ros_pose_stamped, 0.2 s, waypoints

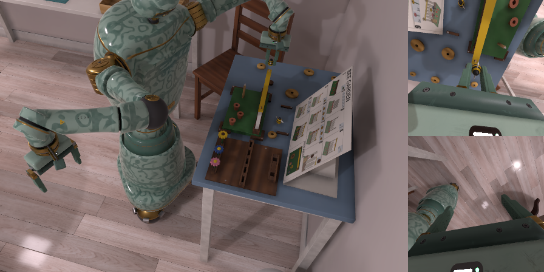R 241 -566 227, 0 0 -100, 0 -100 0, 110. L 445 309 194, 0 1 -100, -92 -38 0, 20. Base. Camera 877 -776 1038, -37 54 -76, 81 59 3
right_pose: {position: {x: 0.2415, y: -0.5656, z: 0.2272}, orientation: {x: -1.000, y: 0.000, z: 0.001, w: 0.000}}
right_gripper: {position: 0.1100}
left_pose: {position: {x: 0.4445, y: 0.3089, z: 0.1938}, orientation: {x: -0.831, y: 0.557, z: 0.003, w: 0.003}}
left_gripper: {position: 0.0204}
base: {forward: 0.0000, left: 0.0000, turn_left: 0.000}

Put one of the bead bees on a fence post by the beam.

right_pose: {position: {x: 0.2416, y: -0.5655, z: 0.2272}, orientation: {x: -1.000, y: 0.000, z: 0.000, w: 0.000}}
left_pose: {position: {x: 0.4465, y: 0.3072, z: 0.1822}, orientation: {x: -0.827, y: 0.563, z: -0.001, w: 0.003}}
left_gripper: {position: 0.0000}
base: {forward: -0.0001, left: 0.0000, turn_left: 0.000}
